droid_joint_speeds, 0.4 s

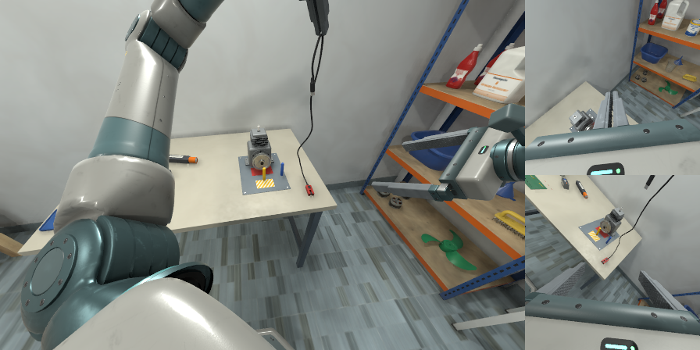R joints 69 25 -41 123 -109 87 -9, 580 20 375, 37 67 -64, 91 -13 39, 128. L joints 120 47 -73 98 75 -97 -125, 687 318 620, 75 6 -65, 12 -99 5, 5. Torso joints 713. Camera 121 53 645, 57 47 -67, 64 -77 0

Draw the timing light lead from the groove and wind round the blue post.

[0.00, 0.00, 0.00, 0.00, 0.00, 0.00, 0.00, 0.00, -0.03, 0.30, 0.13, 0.81, 0.23, -0.17, 0.50, 1.00, 0.000]
